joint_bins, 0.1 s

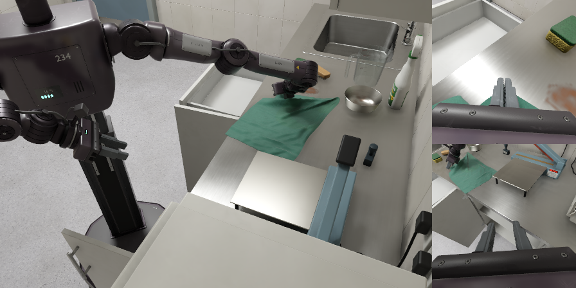R joints 75 37 -77 134 -48 -12 -88, 314 115 1148, 6 78 -62, 100 -8 0, 32. L joints 13 72 -52 10 -79 -13 20, -45 784 925, -74 8 -67, 10 99 0, 2. Torso joints 833. Camera 1027 155 1788, -69 22 -69, 34 94 -4

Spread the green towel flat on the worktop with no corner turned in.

128 128 129 128 128 129 129 74 116 140 124 149 130 141 139 0 127
